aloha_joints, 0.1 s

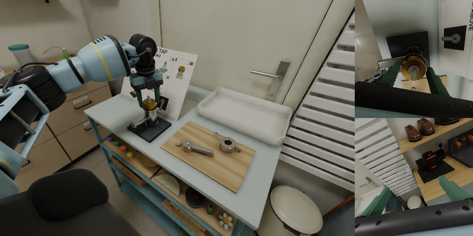R joints 62 88 36 127 83 -94 -134, 379 -453 470, 93 -11 -35, -17 -98 -14, 110. L joints 120 61 -80 79 -93 100 86, 555 467 126, -1 1 -100, 93 -36 -1, 59. Torso joints 367. Base. Head 37 38. Camera 197 52 462, 63 48 -61, 61 -80 0
[2.086, 1.065, -1.388, 1.377, -1.615, 1.751, 1.506, 0.53, 1.083, 1.531, 0.620, 2.218, 1.441, -1.633, -2.333, 1.00, 0.367, 0.000, 0.000, 0.000, 0.650, 0.662]

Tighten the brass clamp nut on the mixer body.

[2.072, 1.065, -1.367, 1.382, -1.626, 1.757, 1.989, 0.53, 1.083, 1.531, 0.620, 2.218, 1.441, -1.633, -2.333, 1.00, 0.367, 0.000, 0.000, 0.000, 0.650, 0.662]
